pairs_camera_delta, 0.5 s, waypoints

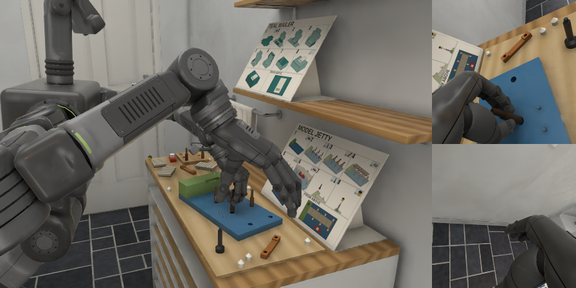R 64 91 563, 0 96 28, 97 7 -24, 96, tips 15 -12 123, 21 106 124, 4 106 125, -13 107 122, -28 104 102. L 54 177 1092, 0 96 28, -76 -18 62, 6, tips 15 -33 124, 24 -55 125, 7 -54 125, -10 -43 56, -22 -42 51. Base. Camera 1295, 0 -96 -27

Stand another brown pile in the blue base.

R: rotation rx=+0.0 ry=-0.9 rz=-0.1 | L: position x=+0 y=+7 z=+2 rotation rx=-0.1 ry=-0.4 rz=+0.1 grip=-6 thumb thumb_x=+0 thumb_y=-9 thumb_z=-2 index index_x=-1 index_y=+6 index_z=-2 middle middle_x=+0 middle_y=+3 middle_z=-1 ring ring_x=-1 ring_y=+1 ring_z=+1 little little_x=+0 little_y=+0 little_z=+0 | base forward=+0 left=+0 turn_left=+0.0
